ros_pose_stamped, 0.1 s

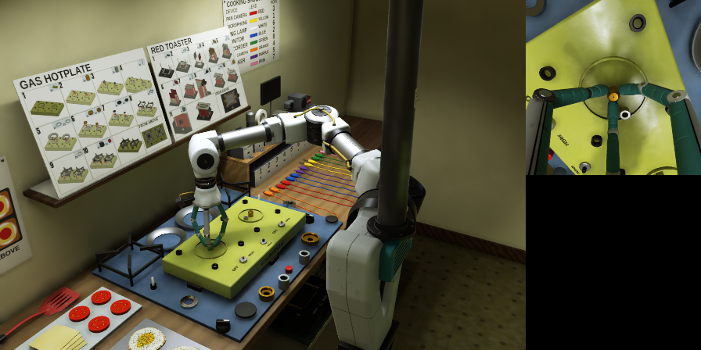R 562 -165 88, 0 0 -100, 54 -84 0, 16, tips 0 -15 199, 13 7 200, -12 6 200. Base. Camera -216 776 914, 48 -76 -44, -85 -53 -1
pose: {position: {x: 0.5618, y: -0.1648, z: 0.0876}, orientation: {x: 0.959, y: 0.282, z: 0.000, w: 0.002}}
gripper: {position: 0.0162}
thumb: {thumb_x: 0.0000, thumb_y: -0.0147, thumb_z: 0.1993}
index: {index_x: 0.0128, index_y: 0.0075, index_z: 0.1997}
middle: {middle_x: -0.0124, middle_y: 0.0064, middle_z: 0.2001}
base: {forward: 0.0000, left: 0.0000, turn_left: 0.000}

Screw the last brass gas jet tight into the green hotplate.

pose: {position: {x: 0.5625, y: -0.1644, z: 0.0873}, orientation: {x: 0.972, y: 0.236, z: -0.001, w: 0.001}}
gripper: {position: 0.0005}
thumb: {thumb_x: 0.0000, thumb_y: -0.0097, thumb_z: 0.1993}
index: {index_x: 0.0128, index_y: 0.0075, index_z: 0.1987}
middle: {middle_x: -0.0114, middle_y: 0.0064, middle_z: 0.1991}
